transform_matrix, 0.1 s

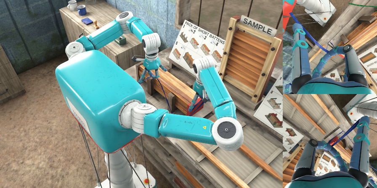R 353 -309 1239, 16 0 -99, -2 100 0, 0, tips 0 -4 111, 87 0 116, 0 7 111, -79 0 120. L 287 -29 1227, 0 0 -100, 6 100 0, 0, tips 0 6 111, 84 0 118, 0 -5 110, -83 0 119. Base. Camera -320 -792 2093, 40 58 -71, 79 -62 -6
right matrix: -0.988 -0.019 0.156 0.353 -0.019 1.000 0.003 -0.309 -0.156 0.000 -0.988 1.239; gripper: 0.000; thumb: 0.000 -0.004 0.111; index: 0.087 0.000 0.116; middle: 0.000 0.007 0.111; ring: -0.079 0.000 0.120
left matrix: -0.998 0.064 0.000 0.287 0.064 0.998 -0.003 -0.029 0.000 -0.003 -1.000 1.227; gripper: 0.000; thumb: 0.000 0.006 0.111; index: 0.084 0.000 0.118; middle: 0.000 -0.005 0.110; ring: -0.083 0.000 0.119
base: 0.000 0.000 0.000

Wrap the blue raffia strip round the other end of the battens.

right matrix: -0.973 -0.019 0.229 0.399 -0.019 1.000 0.001 -0.314 -0.229 -0.003 -0.973 1.239; gripper: 0.001; thumb: 0.000 -0.001 0.109; index: 0.087 0.000 0.117; middle: 0.000 0.002 0.108
left matrix: -0.996 0.090 0.004 0.285 0.090 0.996 -0.010 -0.050 -0.005 -0.010 -1.000 1.228; thumb: 0.000 0.004 0.109; index: 0.086 0.000 0.116; middle: 0.000 -0.002 0.108; ring: -0.086 0.000 0.116
